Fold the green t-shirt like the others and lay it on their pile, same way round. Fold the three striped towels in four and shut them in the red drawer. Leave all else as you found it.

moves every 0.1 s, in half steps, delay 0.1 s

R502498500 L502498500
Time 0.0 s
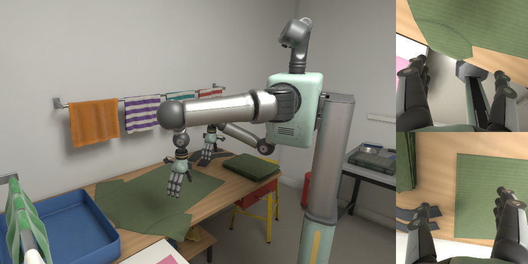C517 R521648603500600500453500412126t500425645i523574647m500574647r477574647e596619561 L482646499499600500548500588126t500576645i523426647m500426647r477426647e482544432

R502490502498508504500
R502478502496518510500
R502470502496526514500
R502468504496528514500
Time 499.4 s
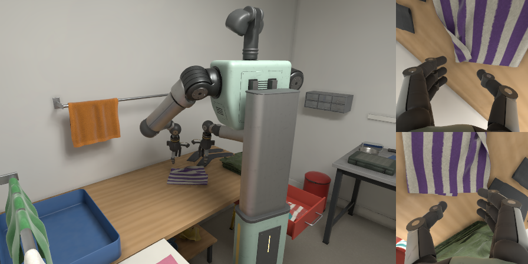C517 R510662618490599514480485597059t500461645i523538647m500538647r477538647e588608555 L461662619494595530485529406059t500539645i523463647m500462647r477462646e443582525

R480500474500492500500 L480500462498492500500 B507501482
R484500478500494502500 L482498468498494500500 B506501484
R486498480500494502500 L488498470500496500500 B505500486
R490496482500496500500 L490496474500496500500 B504500488
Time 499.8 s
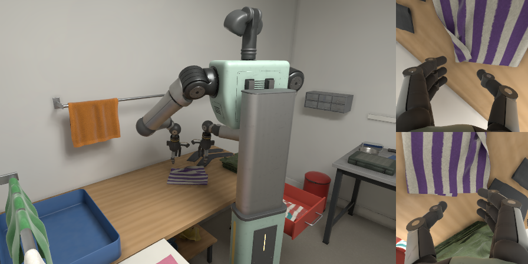C517 R510662618490598514480484597059t500461645i523538647m500538647r477538647e588608555 L461662619494595530485529405059t500539645i523463647m500462647r477462646e438581527

R494496486500496500500 L492496480 B503500491
R496498490 L496498488500498502500 B502501495
L500500494
hold
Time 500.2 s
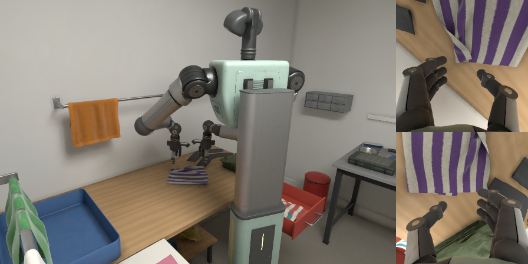C517 R510661618489598514480484597059t500461645i523538647m500538647r477538647e589608555 L461662619493595530485529405059t500539645i523463647m500462647r477462646e436581528

hold
hold
hold
hold
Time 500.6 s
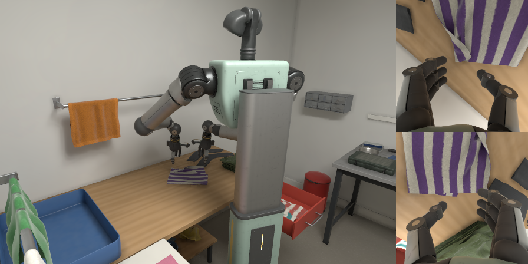C517 R510661618489598514480484597059t500461645i523538647m500538647r477538647e588608555 L461662618493595530485529405059t500539645i523463647m500462647r477462646e436581528

hold
hold
R502496498 L502496498
Re496512502 Le498510504
Re496522504 Le498516506
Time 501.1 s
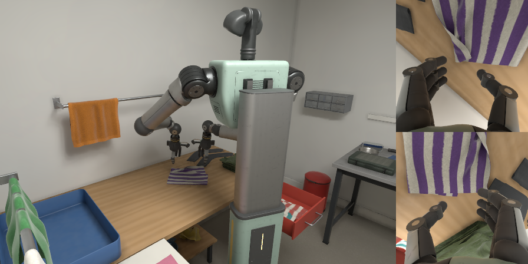C517 R510661618489598514480484597059t500461645i523538647m500538647r477538647e588608555 L461662619493595530485529405059t500539645i523463647m500462647r477462646e436581528

Re496526504 Le496520506
Re494528504 Le496522508
Re494532504 Le496526508
Re492536506 Le496528510
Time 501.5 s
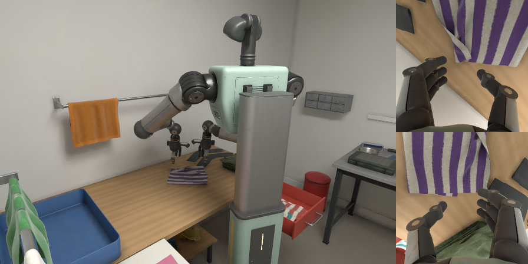C517 R510661618489598514480484597059t500461645i523538647m500538647r477538647e588613555 L461662619493595530485529406059t500539645i523463647m500462647r477462646e435585529

Re492536508 Le496528512
Re492536508 Le496528514
Re490536508 Le496528514
Re490534508 Le496526514
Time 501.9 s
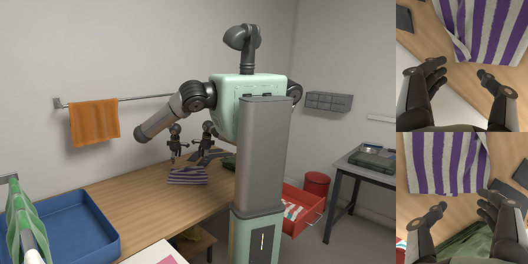C517 R510661618489598514480484597059t500461645i523538647m500538647r477538647e587622556 L461662619493595530485529406059t500539645i523463647m500462647r477462646e433591530

R502498500e490530508 Le498522514
Re490524506 Le498520512
Re492520506 Le500516510
R502500498e494514504 L504500500e500512510
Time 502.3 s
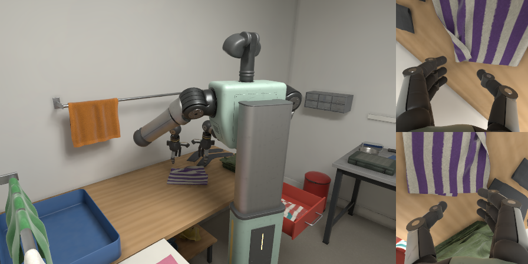C517 R510661618489598514480484597059t500461645i523538647m500538647r477538647e586629557 L461661619493595530485529406059t500539645i523463647m500462647r477462646e432597532

Re494510504 Le500508508
hold
hold
hold
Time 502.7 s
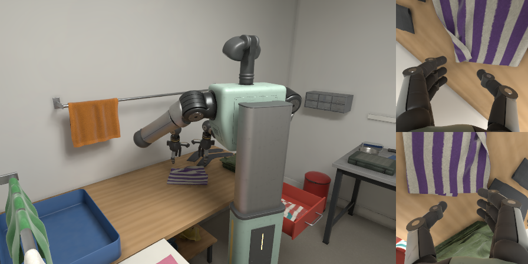C517 R510661618489598514480484597059t500461645i523538647m500538647r477538647e585631558 L461662619493595530485529406059t500539645i523463647m500462647r477462646e432598533

L500506502500498500500t500502500i500498500m500499500r500498500
L498510508500496498500e500494508
L496514512500494496500t500503500i500497500m500497500r500497500e498490510
L494516516500492496500t500502500i500499500m500498500r500499500e500490512
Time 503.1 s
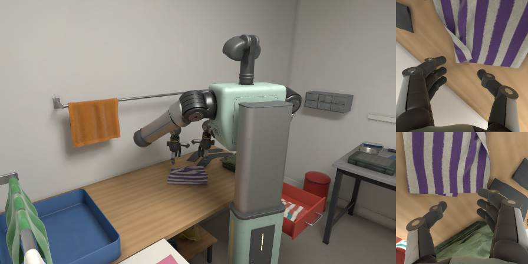C517 R510661618490598514480484597059t500461645i523538647m500538647r477538647e585631558 L461663620494595530487529405061t500540645i523461647m500462647r477461646e432598534

L494520518500490496500t500504500i500496500m500496500r500496500e502490516
L494520520500490496500t500502500i500498500m500499500r500499500e502488518
L494520520500490496500t500505500i500495500m500496500r500495500e506496516
L492522520500490494500t500501500i500499500m500499500r500499500e510502516
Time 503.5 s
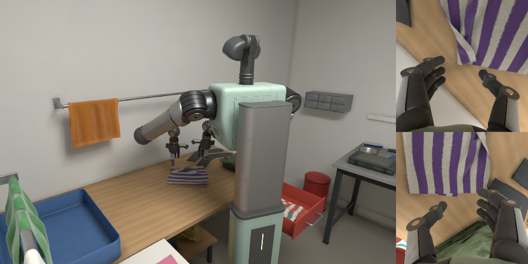C517 R510661618490598514480484597059t500461645i523538647m500538647r477538647e585631558 L459668625495596529495528404066t500543645i523459647m500459647r477459646e432596537

L492524520500490494500t500504500i500496500m500495500r500496500
L492520520500490496500t500501500i500499500m500498500r500499500
L494518518500492496500t500505500i500496500m500495500r500495500
L494516516500492496500t500502500i500499500m500499500r500499500
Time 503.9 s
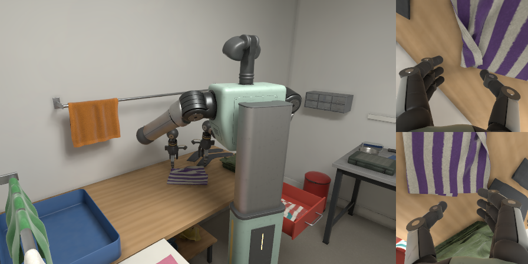C517 R510661618490598514480484597059t500461645i523538647m500538647r477538647e585631558 L457673629496596527503528404072t500545645i523456647m500455647r477456646e434596539

L498512514500494498500t500505500i500496500m500496500r500496500
L498510510500496498500t500505500i500495500m500496500r500495500
L498506504m500496500
Lr500497500
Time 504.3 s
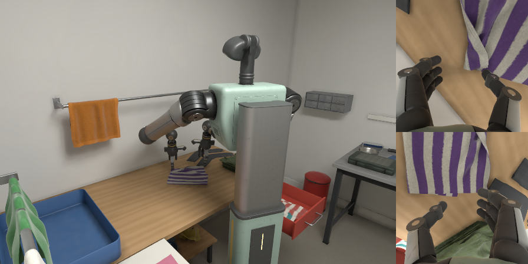C517 R510661618490598514480484597059t500461645i523538647m500538647r477538647e585631558 L456677632498596527508527404081t500550645i523452647m500452647r477451646e437597542

hold
Lm500499500
L504498500
L502508502
L502516504
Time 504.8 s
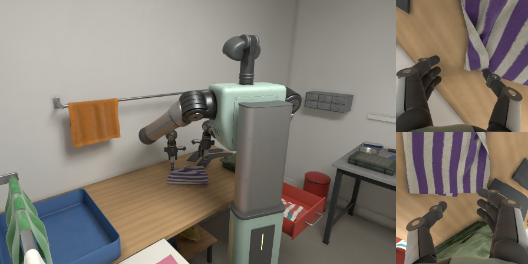C517 R510661618490598514480484597059t500461645i523538647m500538647r477538647e585631558 L456677632498596527508527404084t500552645i523450647m500450647r477450646e437597542

L502520504
L502520504
L502520504
L500520504
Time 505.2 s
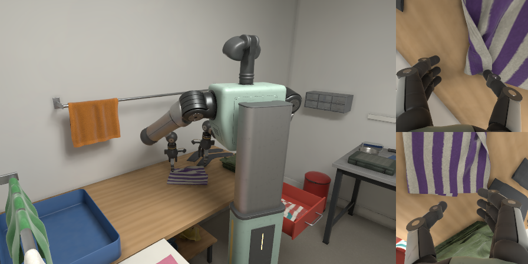C517 R510661618490598514480484597059t500461645i523538647m500538647r477538647e585631558 L456682634498596527508527404084t500552645i523450647m500450647r477450646e438599543

L502512502
hold
hold
hold
L502500502
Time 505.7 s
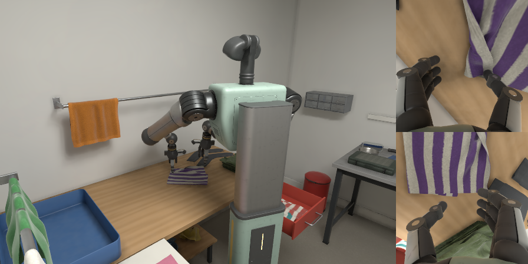C517 R510661618490598514480484597059t500461645i523538647m500538647r477538647e585631558 L456684634498596527508527404085t500552645i523450647m500450647r477450646e440599544

L500498506502498500500
L498498512t500500501
L498500518
L498500520
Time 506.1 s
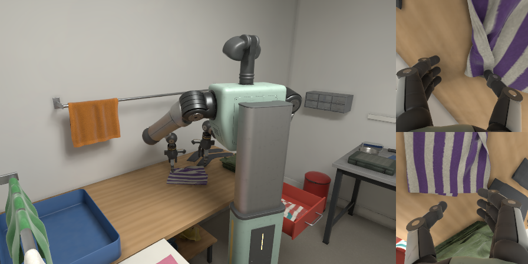C517 R510661618490598514480484597059t500461645i523538647m500538647r477538647e585631558 L455684636498596527509527404086t500553645i523450647m500450647r477450646e440599545

L498500518
L498500518t500498500
L498500518t500497500
L498500518
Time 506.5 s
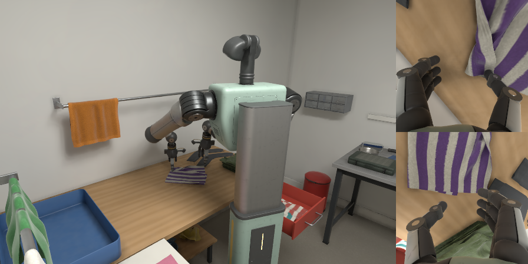C517 R510661618490598514480484597059t500461645i523538647m500538647r477538647e585631558 L455684641498596526508526404086t500554645i523450647m500450647r477450646e443598549

L498500518
L500500518t500498500
L500500518
L498498520
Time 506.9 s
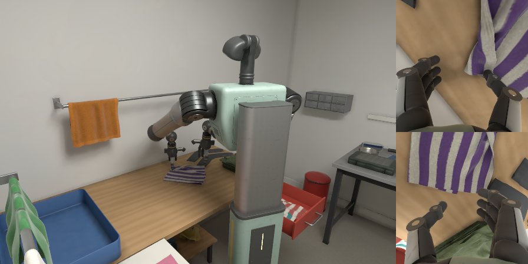C517 R510661618490598514480484597059t500461645i523538647m500538647r477538647e585631558 L454684645498596526509527404085t500552645i523450647m500450647r477450646e446597553

L498496522
L498494524
L500492524
L500484520
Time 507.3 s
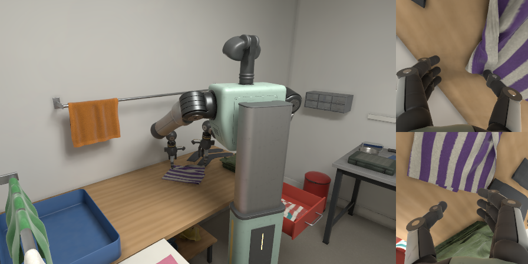C517 R510661618490598514480484597059t500461645i523538647m500538647r477538647e585631558 L454683650498596527509527404084t500551645i523450647m500450647r477450646e449595557

L500474516t500501500
L500470506
L502472498
L502472492
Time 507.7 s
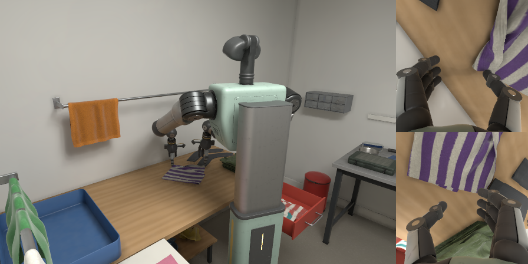C517 R510661618489598514480484597059t500461645i523538647m500538647r477538647e585631558 L453679653498596527509527404084t500552645i523450647m500450647r477450646e450592560

L504474488
L504478486
L504482486
L504488490
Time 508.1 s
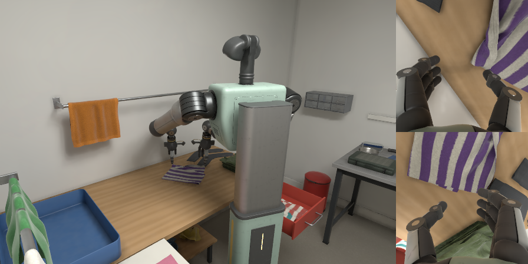C517 R510661618490598514480484597059t500461645i523538647m500538647r477538647e586631558 L453674651498596527508527404084t500552645i523450647m500450647r477450646e447592558

hold
hold
L504498498
L504498496
L504498486498504500500
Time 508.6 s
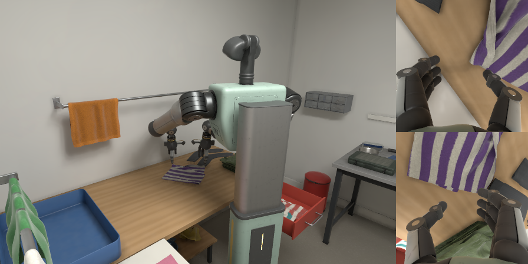C517 R510662618490598514480484597059t500461645i523538647m500538647r477538647e586631558 L453673650498596527509527404084t500552645i523450647m500450647r477450646e446592557

L506498476496506500500
L508496470494508500500
L510496464494510500500
L509498460492512500500
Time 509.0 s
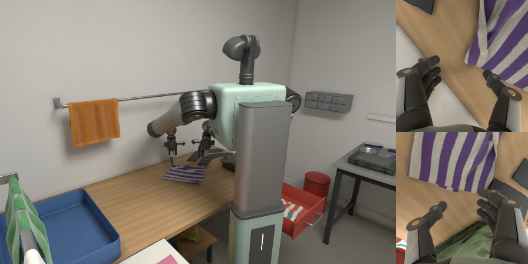C517 R510661618490598514480484597059t500461645i523538647m500538647r477538647e586631558 L454673646499597525505525403084t500552645i523450647m500450647r477450646e444592555

L509498456492512500500
L511498454490512500500
L511498450490514500500e486494490
L513498450490516500500e482488490
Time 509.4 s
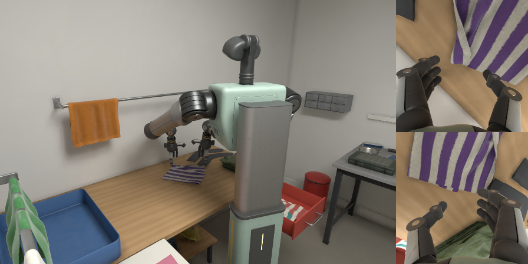C517 R510661618490598514480484597059t500461645i523538647m500538647r477538647e585631558 L455673636500598519496519402084t500552645i523450647m500450647r477450646e441593551

L511498450490514500500e482486492
L513504450490512500500e484486492
L511506452492512500500e484486490
L511510454492512500500e486486492
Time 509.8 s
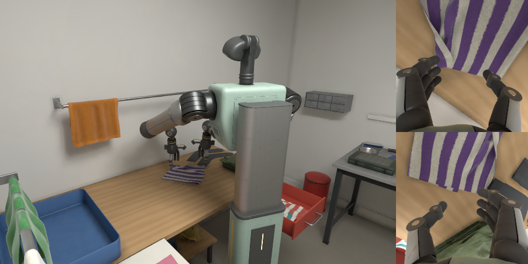C517 R510661618490598514480484597059t500461645i523538647m500538647r477538647e585631558 L458674625502599512485512402084t500552645i523450647m500450647r477450646e436591548

L511516456492510500500e488486494
L511518460492510500500e490488496
L512516466494508500500e492488498
L508514470494506500500e492486500
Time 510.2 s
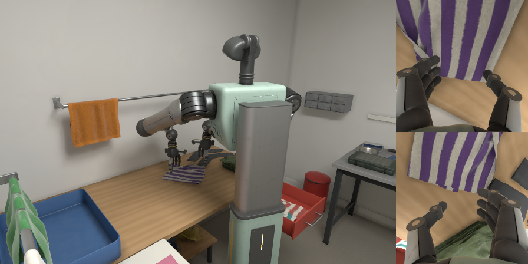C517 R510662618490598514480484597059t500461645i523538647m500538647r477538647e585631558 L460677616502600506477506403084t500552645i523450647m500450647r477450646e433588545

L506512472496506500500e494486502
L506506484498504498500e498494502
Le502498504
hold
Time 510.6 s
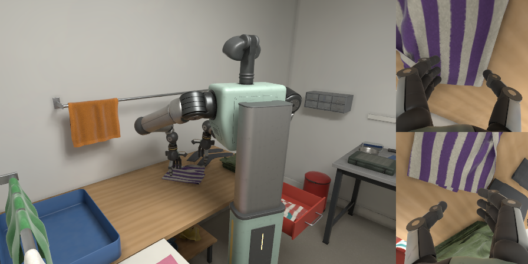C517 R510661618489598514480484597059t500461645i523538647m500538647r477538647e585631558 L461680611503600503473503404084t500552645i523450647m500450647r477450646e431585545

hold
L502508500
L502518500
L504522498
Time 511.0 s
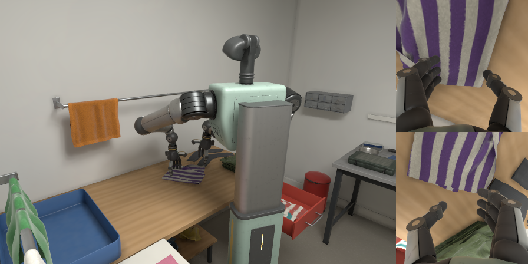C517 R510661618490598514480484597059t500461645i523538647m500538647r477538647e586631558 L460681611503600503473503404084t500552645i523450647m500450647r477450646e431586545

L504520498
L502520498
L502518498
L502510498500500502500
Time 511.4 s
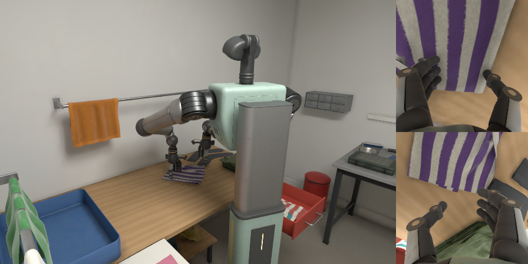C517 R510661618490598514480484597059t500461645i523538647m500538647r477538647e586631558 L461686611503600503473503404084t500552645i523450647m500450647r477450646e433588545

hold
hold
hold
L502502498
L502504498
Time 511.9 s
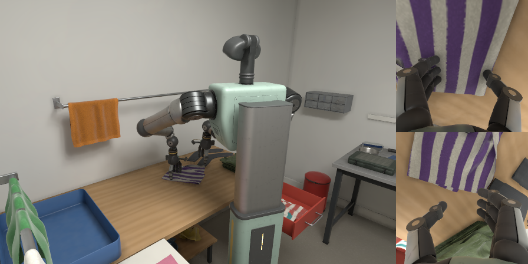C517 R510662618490598514480484597059t500461645i523538647m500538647r477538647e586631558 L461688611502600502473503404084t500552645i523450647m500450647r477450646e434588546

hold
L502504498
hold
hold
